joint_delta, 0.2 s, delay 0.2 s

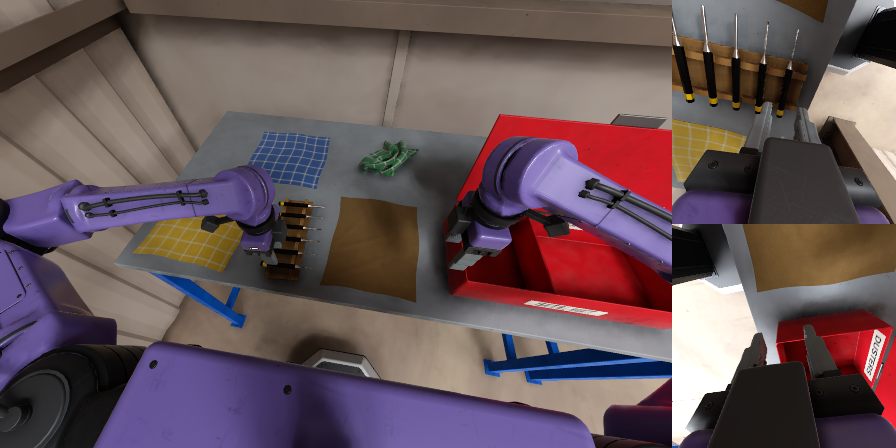R joints 89 61 107 130 -35 -128 26, 372 -190 176, -1 0 -100, 100 0 -1, 50. L joints 96 66 84 137 -55 -107 18, 352 194 97, 0 0 -100, -100 -7 0, 32. Torso joints 741. Base. Head 9 56. Camera 121 10 594, 55 8 -83, 15 -99 0

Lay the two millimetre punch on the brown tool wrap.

R489504503504482509483499 L494496495501488507493500 B500500500 E500499
